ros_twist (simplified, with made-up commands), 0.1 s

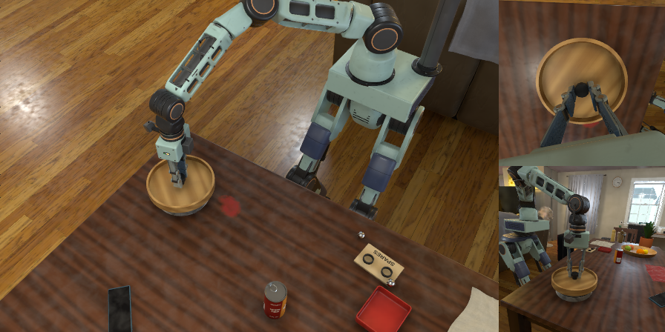R 591 -302 84, 0 -1 -100, -94 -33 0, 29. Camera 1171 373 1147, -52 -38 -76, -58 81 -1

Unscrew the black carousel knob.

twist: {linear: {x: 0.000, y: 0.000, z: 0.000}, angular: {x: 0.00, y: 0.02, z: 1.90}}
gripper: {position: 0.021}
